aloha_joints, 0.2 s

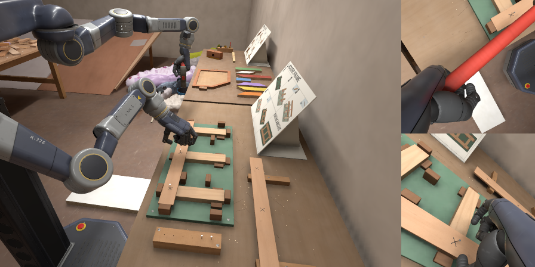R joints -22 54 -57 73 8 -94 73, 468 164 75, 0 0 -100, 100 -1 0, 35, tips 15 13 110, 15 81 111, 7 43 74, -10 40 66, -22 39 59. L joints 69 97 -102 37 109 -105 -26, 358 570 195, -74 -24 -62, -66 8 75, 0, tips 35 -65 102, 21 -42 64, 5 -40 64, -10 -37 60, -22 -34 57. Torso joints 545. Base. Camera 597 -510 573, -7 83 -55, 99 10 3
[1.201, 1.686, -1.778, 0.650, 1.902, -1.837, -0.450, 0.00, 0.035, -0.065, 0.102, 0.021, -0.042, 0.064, 0.005, -0.040, 0.064, -0.010, -0.037, 0.060, -0.022, -0.034, 0.057, -0.386, 0.936, -0.997, 1.268, 0.136, -1.644, 1.266, 0.36, 0.015, 0.013, 0.110, 0.015, 0.081, 0.111, 0.007, 0.043, 0.074, -0.010, 0.040, 0.066, -0.022, 0.039, 0.059, 0.545, 0.000, 0.000, 0.000]

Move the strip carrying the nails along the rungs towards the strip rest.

[1.203, 1.685, -1.770, 0.641, 1.912, -1.844, -0.460, 0.00, 0.034, -0.066, 0.101, 0.021, -0.044, 0.062, 0.005, -0.041, 0.061, -0.011, -0.044, 0.053, -0.022, -0.041, 0.046, -0.389, 0.915, -1.032, 1.223, 0.129, -1.581, 1.300, 0.36, 0.015, 0.012, 0.110, 0.015, 0.081, 0.111, 0.007, 0.044, 0.074, -0.010, 0.040, 0.066, -0.021, 0.039, 0.059, 0.544, 0.000, 0.000, 0.000]
